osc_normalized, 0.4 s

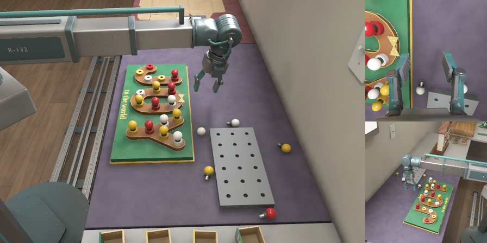R 597 -413 847, -2 25 -97, 75 -63 -18, 55. Base. Camera -62 -899 1457, 54 49 -69, 67 -74 0

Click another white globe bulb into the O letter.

[-0.048, -0.535, -0.118, -0.281, 0.028, -0.377, -0.15, 0.000, 0.000, 0.000]
